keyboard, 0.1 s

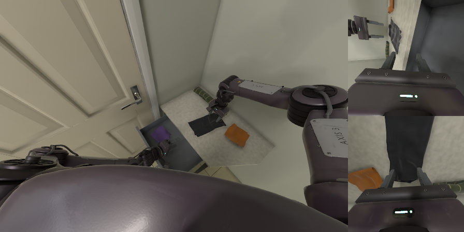R 268 659 416, 0 100 0, -56 0 83, 60. L 15 694 247, 74 41 54, -28 91 -31, 56. Base. Head 9 57. Camera 1530, 0 84 54, 100 0 0

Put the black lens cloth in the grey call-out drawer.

R> a6 f2 s3 e1
